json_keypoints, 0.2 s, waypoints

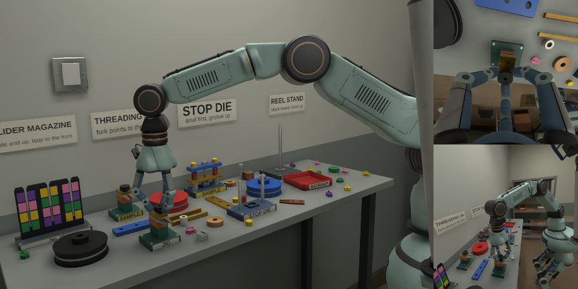R 450 435 100, 0 1 -100, -53 -85 0, 28, tips 0 -22 147, 18 10 146, -19 11 147. Base. Camera -243 922 414, 70 -69 -20, -71 -70 -4
{"arm": {"points": [450.3, 433.9, 220.3, 462.4, 454.8, 100.4, 437.1, 414.4, 100.2], "thumb": [0.0, -22.3, 146.5], "index": [18.4, 10.3, 146.2], "middle": [-19.4, 10.5, 147.0]}, "base": [0.0, 0.0, 0.000]}

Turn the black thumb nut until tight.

{"arm": {"points": [450.2, 434.2, 220.0, 463.7, 457.4, 100.0, 435.6, 412.3, 99.9], "thumb": [0.0, -25.7, 146.5], "index": [20.2, 11.5, 146.1], "middle": [-20.6, 11.1, 147.0]}, "base": [0.0, 0.1, 0.000]}
